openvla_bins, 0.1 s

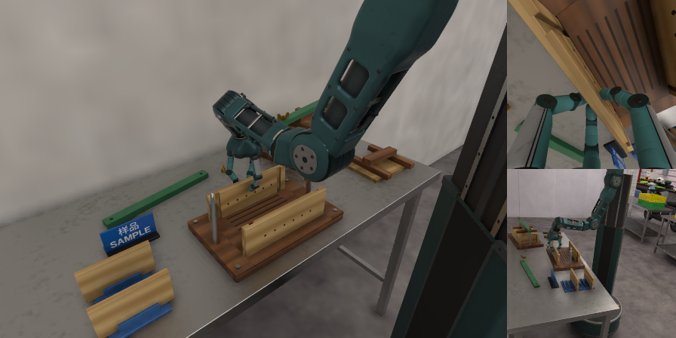R -20 39 889, 2 90 44, -40 41 -82, 16, tips 0 -14 149, 20 12 152, -9 5 149. Base. Camera 573, -2 -86 -51

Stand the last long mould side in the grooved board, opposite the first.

128 128 128 128 128 128 79 128 127 128 128 128 128 126 129 128 128 128 128
